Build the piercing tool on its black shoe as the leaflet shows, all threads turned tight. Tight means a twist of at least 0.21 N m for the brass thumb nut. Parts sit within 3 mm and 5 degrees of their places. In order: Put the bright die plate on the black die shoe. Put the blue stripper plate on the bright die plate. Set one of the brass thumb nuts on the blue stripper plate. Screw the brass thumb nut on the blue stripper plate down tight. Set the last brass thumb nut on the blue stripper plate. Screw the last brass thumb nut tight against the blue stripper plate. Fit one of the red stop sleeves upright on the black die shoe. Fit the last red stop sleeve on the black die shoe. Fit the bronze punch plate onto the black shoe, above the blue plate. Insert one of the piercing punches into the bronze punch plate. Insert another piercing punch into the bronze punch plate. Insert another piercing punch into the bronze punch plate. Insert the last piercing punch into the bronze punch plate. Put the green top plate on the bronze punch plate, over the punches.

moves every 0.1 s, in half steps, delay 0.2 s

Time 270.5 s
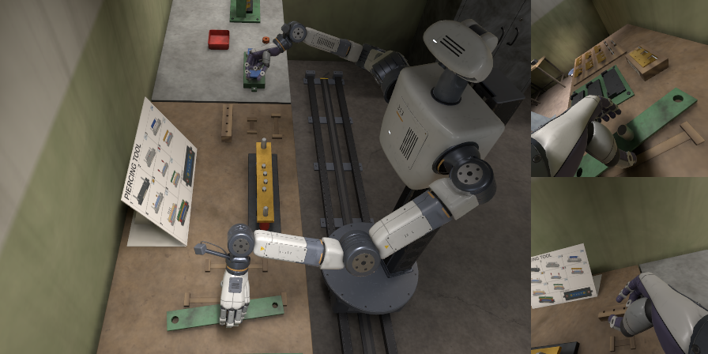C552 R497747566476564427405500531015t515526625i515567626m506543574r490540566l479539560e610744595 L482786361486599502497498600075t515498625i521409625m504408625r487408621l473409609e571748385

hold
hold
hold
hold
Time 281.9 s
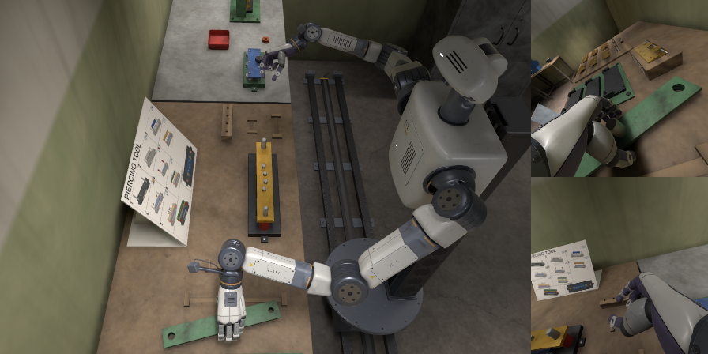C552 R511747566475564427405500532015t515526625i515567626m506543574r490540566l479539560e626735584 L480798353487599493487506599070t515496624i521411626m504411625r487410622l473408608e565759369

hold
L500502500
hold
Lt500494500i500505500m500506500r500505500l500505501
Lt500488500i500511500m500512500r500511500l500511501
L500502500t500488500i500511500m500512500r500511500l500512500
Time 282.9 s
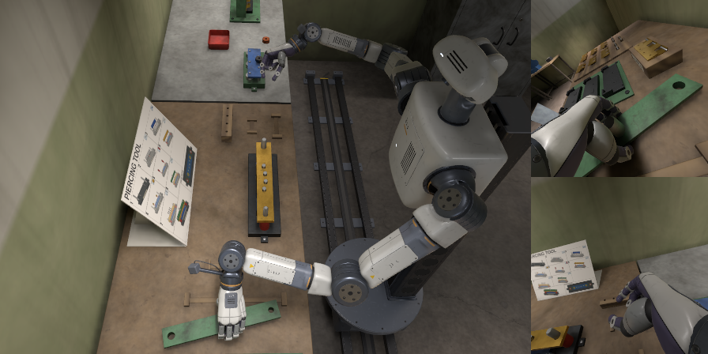C552 R511746566475564427405500532015t515526625i515567626m506543574r490540566l479539560e626735584 L480799353487599493487505599049t515487625i521420626m504424626r487425622l472425609e565760369

Lt502473495i500514498m501504498r500502499
Lt502471494i500515498m501507498r500504499
Lt502470493i499518497m501510497l500502500
Lt502470492m500511497l500504500
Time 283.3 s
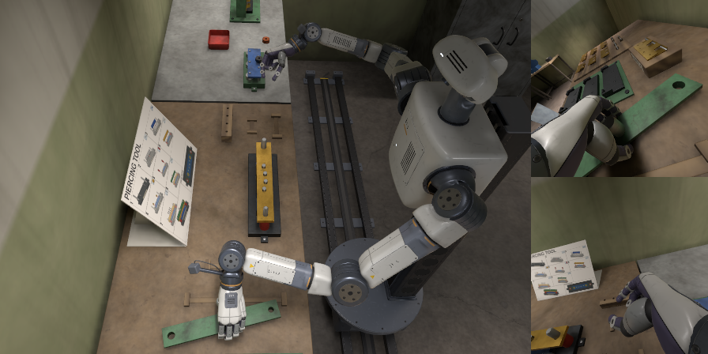C552 R511747566475564427405500532015t515526625i515567626m506543574r490540566l479539560e626735584 L480799354487599493487505599048t515485624i521420625m504423626r487425622l473424609e565760369

hold
Li500518497r501505499
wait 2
L500498500
L500496500
L500490500
L500484500
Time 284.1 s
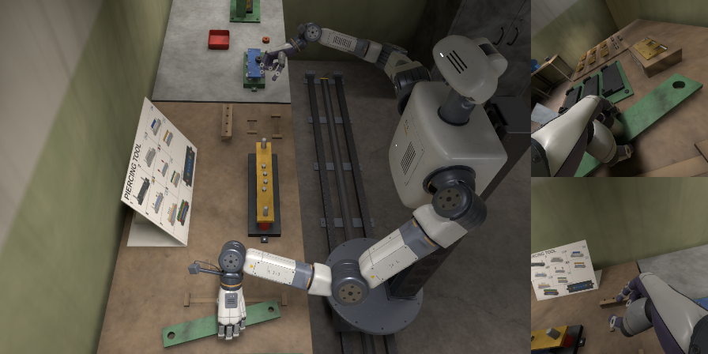C552 R511747566475564427405500532015t515526625i515567626m506543574r490540566l479539560e626735584 L480799354487599494487505599046t516485624i521421625m504425625r487426622l473427609e565760369

L500476500
L500470500
L500468502t501469493m501508498
L502472502
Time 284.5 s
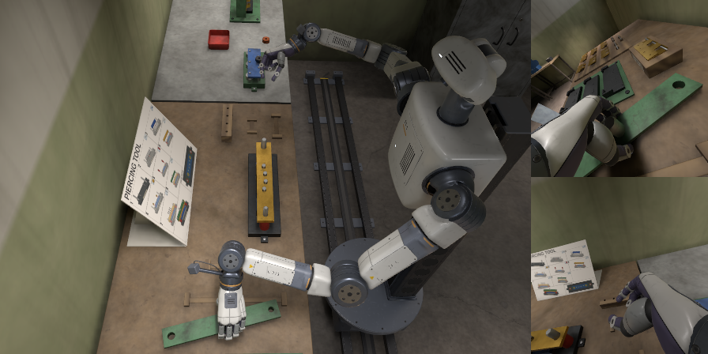C552 R510747566476564428405500532015t515526625i515567626m506543574r490540566l479539560e626735584 L480798353487599493487505599046t516485624i521421625m504425625r488426622l473427609e565760369

L502470502
hold
L502482500500500500500
hold
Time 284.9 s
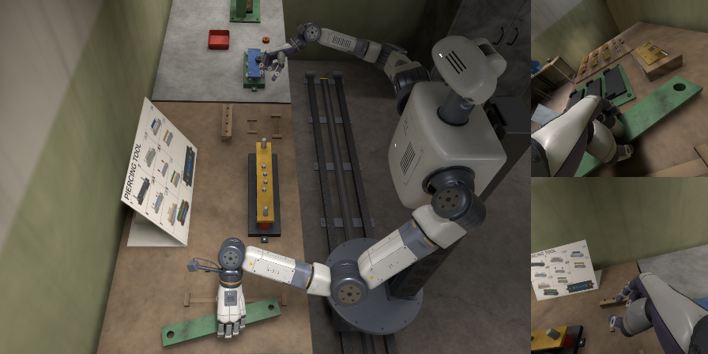C552 R510747566476564428405500532015t515526625i515567626m506543574r490540566l479539560e626735584 L479795353487599493487506599047t515485624i521421625m504425626r488426622l473427609e564759369

hold
L502486502
L502484502
L503480507
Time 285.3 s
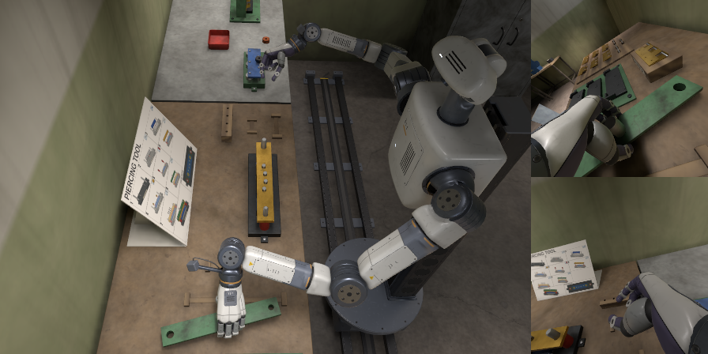C552 R510747566476564428405500532015t515526625i515567626m506543574r490540566l479539560e626735584 L479795353487599493487506599047t515485625i521421625m504425626r488426622l473427609e564759369

L506474511500504500500
L508468522500508500500
L512464531500514500500
L515458546500520500500e512508492
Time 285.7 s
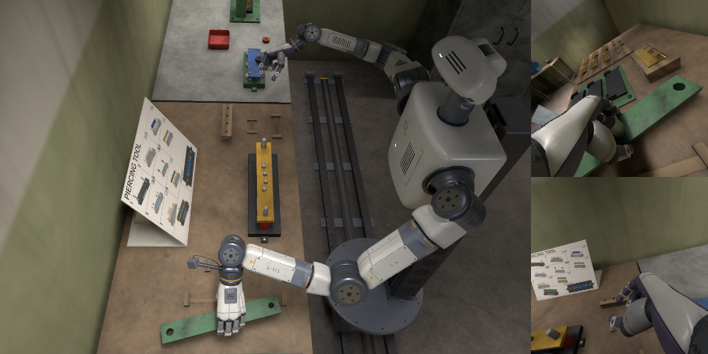C552 R510747566476564428405500532015t515526625i515567626m506543574r490540566l479539560e626735584 L480792355487599493488506599047t515485625i521421625m504425626r488426622l473427609e564759369

L517456557500524500500e514508493
L519456567500530500500e513510495
L520456573500532500500e512510500
L521456576502534502500e510510500
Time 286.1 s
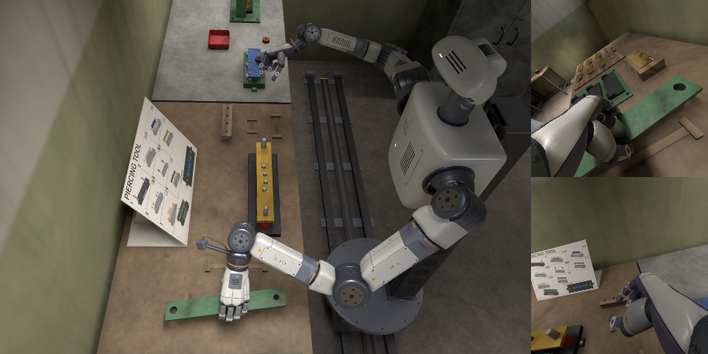C552 R510747566476564427405500532015t515526625i515567626m506543574r490540566l479539560e626735584 L482786364486599495503506600047t515485625i521421625m504425626r488426622l473427609e567761368

L521456578502534502500e508508502
L521458576500532500500e504504503
L521456578502534500500e501500506
L521456576502534500500e498500508
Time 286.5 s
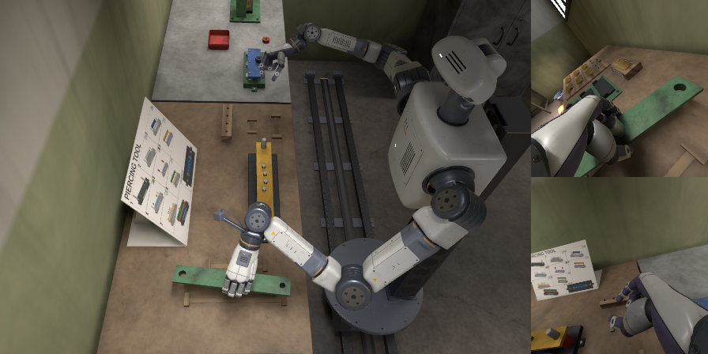C552 R510747566476564427405500532015t515526625i515567626m506543574r490540566l479539560e626735584 L486780380484599499527506596047t515485625i521421625m504425626r488426622l473427609e569763368

L521456574502534500500e496500509
L521458574500532500500e492498511
L519458575500532500500e489496514
L519456577502534500500e489496516
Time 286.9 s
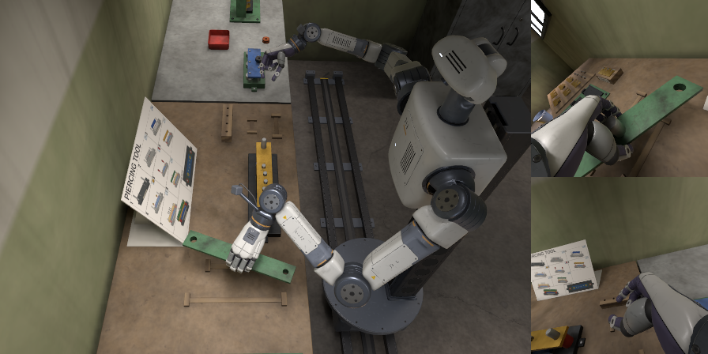C552 R510747566476564427405500532015t515526625i515567626m506543574r490540566l479539560e626735584 L490773396484599503550505587047t515485625i521421625m504425626r488426622l473427609e569764370

L521456576502534500500e487494516
L521458574500534500500e486494518
L521458576500534500500e483492521
L519460575502532500500e480486516
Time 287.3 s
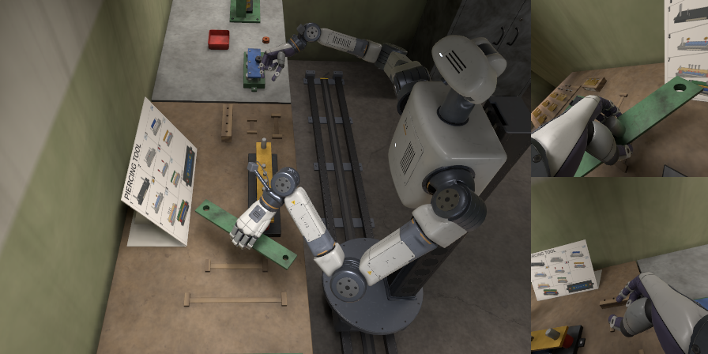C552 R510747566476564427405500532015t515526625i515567626m506543574r490540566l479539560e626735584 L494766412485599507569505572047t515485625i521421625m504425626r488426622l473427609e567763373

L519462575502532500500e473476505
L521466576502534500500e471472500
L521472574500534500500e472470498
L521478574500534500500t501469492i500517497m500509497r500504499l501501500e473470503
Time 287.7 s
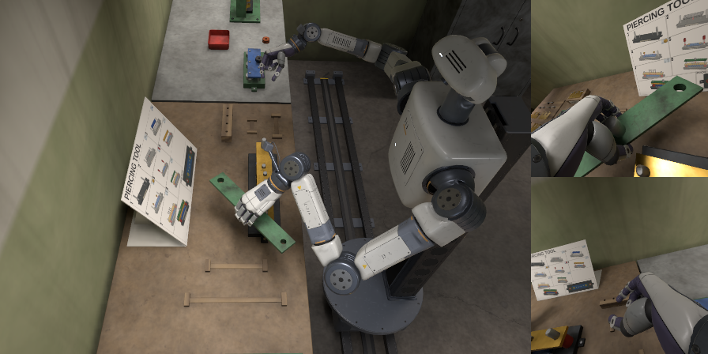C552 R510747566476564427405500532015t515526625i515567626m506543574r490540566l479539560e626735584 L498760429487599512586505551047t515485625i521421625m504425626r488426622l473427609e562759376

L520482573502534500500e471466500
L520484573502534498500e468460495
L520486573502532500500e466454497
L520488573502532500500e467452499
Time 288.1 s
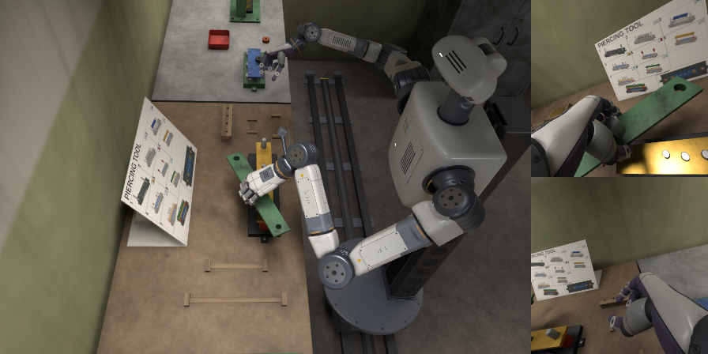C552 R510747566476564427405500532015t515526625i515567626m506543574r490540566l479539560e626735584 L502758443490598514595505531047t515485624i521421625m504425626r487426622l473427609e558754377

L520490573502532500500e469452504
L518492569500532498500e477466514
L518496563500530498500e487486522
L514500552502524500500e494498521
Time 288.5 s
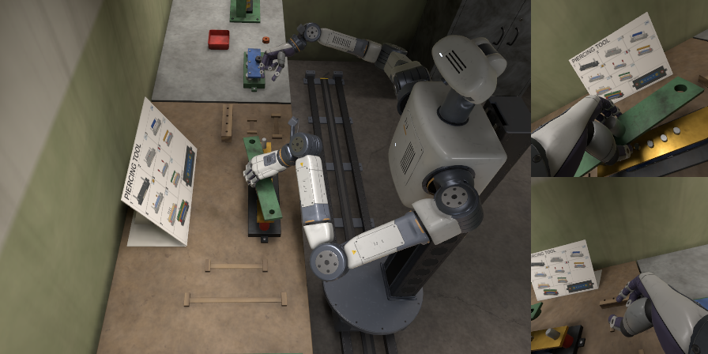C552 R510747566476564427405500532015t515526625i515567626m506543574r490540566l479539560e626735584 L506758459494598517600505508046t514485624i521421625m504425626r487426622l474426609e551745377

L510502541502518500500e496500518
L507502526500512500500e500502512
L507500516500508500500e501502506
L505498505e500502500
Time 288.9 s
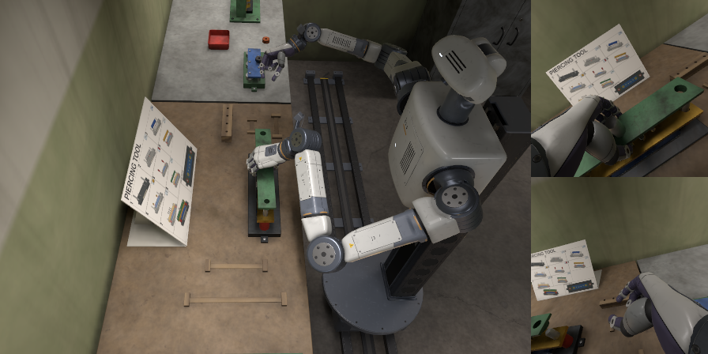C552 R510747566476564427405500532015t515526625i515567626m506543574r490540566l479539560e626735584 L508760469498598518600504491046t514485624i521421625m504425626r487426622l474426609e550744381

L504494501e498500498
L502492500t502469492l499501500e498498498
Le498496498
hold
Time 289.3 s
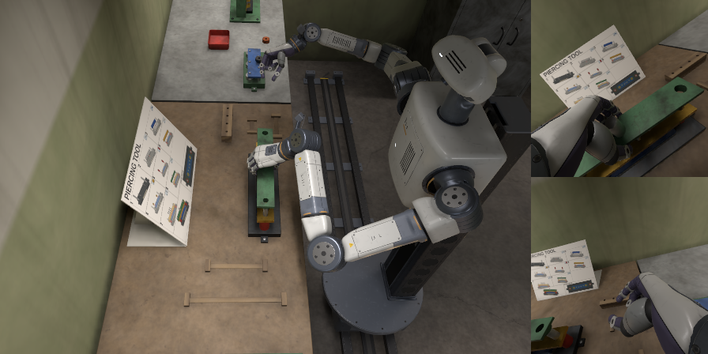C552 R510747566475564427405500532015t515526625i515567626m506543574r490540566l479539560e626735584 L508762471498598518599504489046t514485624i521421625m504425626r487426622l474426609e550745382

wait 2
L502488498
L504486499
hold
L504488499
hold
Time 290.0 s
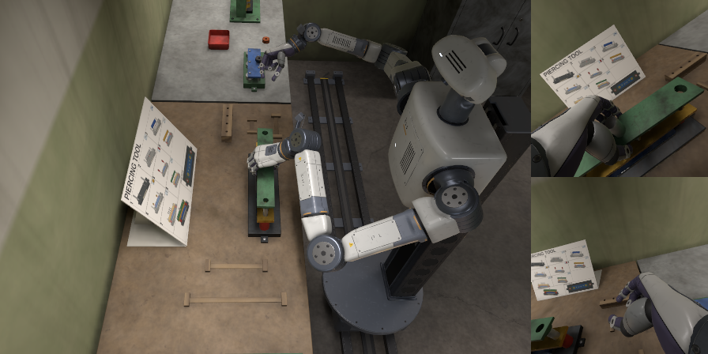C552 R510747566476564427405500532015t515526625i515567626m506543574r490540566l479539560e626735584 L509762471498598518599504489046t514485624i521421625m504425626r487426622l473426609e550745382

Lt503469492i499517497l501501500
hold
L502490498
L500492498502498500500
L501496496
L501498496504498499500
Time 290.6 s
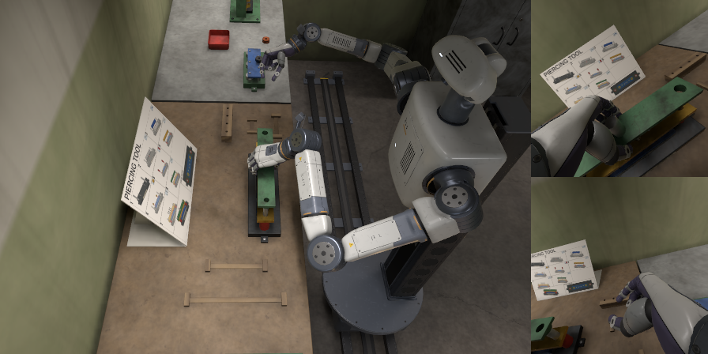C552 R510747566476564427405500532015t515526625i515567626m506543574r490540566l479539560e626735584 L509762471498598518599504489046t515485624i521421625m504425626r487426621l473426609e550745382

L501500496
L502502498
L502502498
L502502500
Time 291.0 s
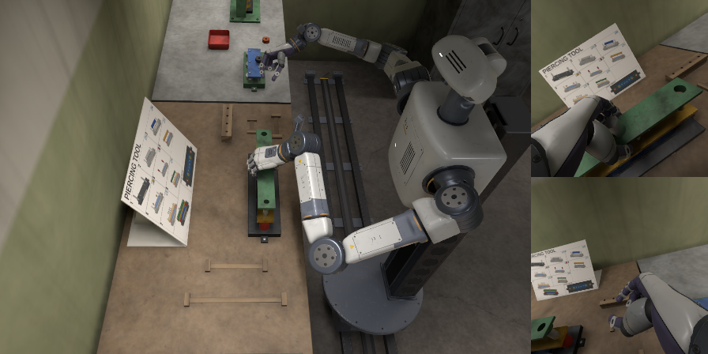C552 R510747566476564427405500532015t515526625i515567626m506543574r490540566l479539560e626735584 L508764470499598520600503491046t515485624i521421625m504425626r487426621l473426609e551747381

L502504498
L504506499l499501500
L502510498
L502512498e503504496
